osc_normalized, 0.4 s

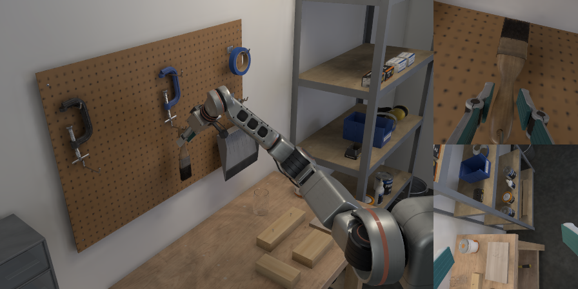R 426 -289 651, 68 0 -73, -45 -78 -42, 144. L 580 773 501, 48 49 -73, -71 71 1, 35. Camera -839 732 1176, 89 -5 -44, -7 -100 -4

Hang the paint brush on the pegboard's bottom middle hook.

[0.000, 0.000, 0.000, 0.000, 0.000, 0.000, -1.00, -0.049, -0.047, 0.053, 0.000, 0.000, 0.000, 0.37]
